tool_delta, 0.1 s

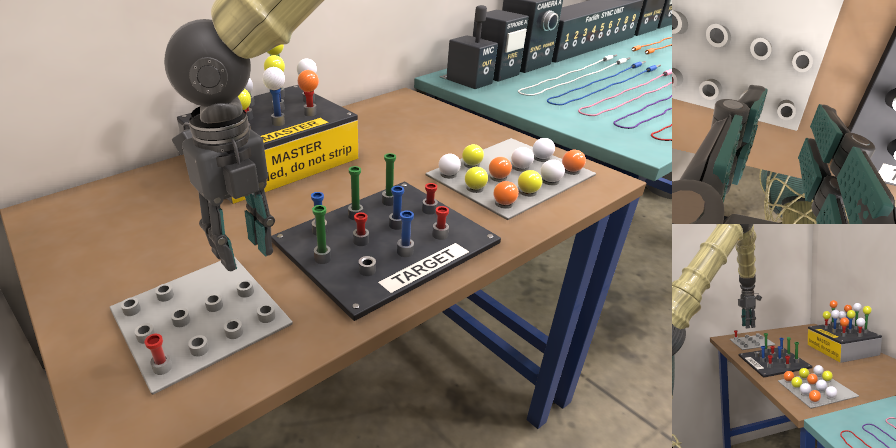R -138 393 543, 0 100 0, 83 0 56, 39. Camera 514, -2 56 83, 100 4 0

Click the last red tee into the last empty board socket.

R491449508501500500500
